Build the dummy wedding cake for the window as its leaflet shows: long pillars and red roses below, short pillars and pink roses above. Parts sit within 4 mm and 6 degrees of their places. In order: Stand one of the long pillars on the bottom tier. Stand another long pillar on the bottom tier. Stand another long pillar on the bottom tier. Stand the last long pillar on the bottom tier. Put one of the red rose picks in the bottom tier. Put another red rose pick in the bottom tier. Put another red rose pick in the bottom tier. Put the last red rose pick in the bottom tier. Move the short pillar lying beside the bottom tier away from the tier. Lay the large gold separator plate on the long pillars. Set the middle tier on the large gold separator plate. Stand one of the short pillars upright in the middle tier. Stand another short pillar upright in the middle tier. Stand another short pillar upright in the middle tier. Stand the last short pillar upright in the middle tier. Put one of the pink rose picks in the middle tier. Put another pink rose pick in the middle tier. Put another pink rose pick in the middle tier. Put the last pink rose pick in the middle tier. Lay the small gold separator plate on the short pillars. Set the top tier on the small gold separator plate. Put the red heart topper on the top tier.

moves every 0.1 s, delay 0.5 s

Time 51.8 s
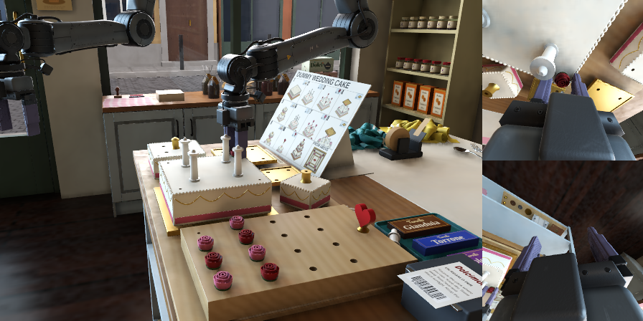C518 R370559488500600500412500547094e426500559 L500577502501600501445500584040e579499537

L521498454500504500500
L521503452500504500500
L519504451499504500500
L515504450499505500500
L511504448499505499500
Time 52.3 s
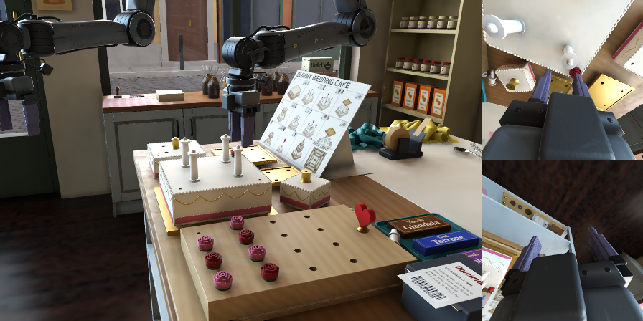C518 R370559489500600500412500547094e426500559 L506566489500600501448500586044e577498543

L506504447500504499500
L502504447500504500500
L497504448499504500500
L494504448499504500500
L490504448499504500500
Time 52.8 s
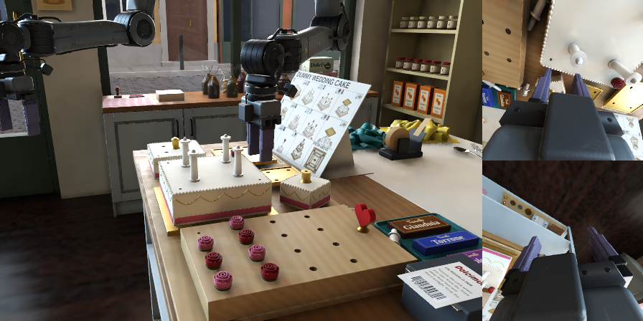C518 R370559489500600500412500547094e426500559 L515568462500600501456500590044e561503539

L486504449499504500500
L485507451500504500500
L486511454500504500500
L490515467499503500500
L495517482
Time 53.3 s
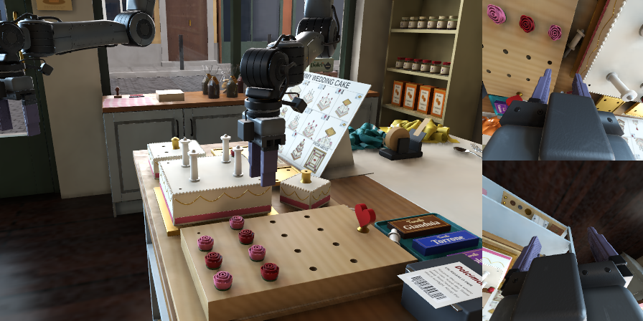C518 R370559488500600500412500547094e426500559 L512571433500600501463500593044e549504514

L498512495
L499504499
hold
hold
hold
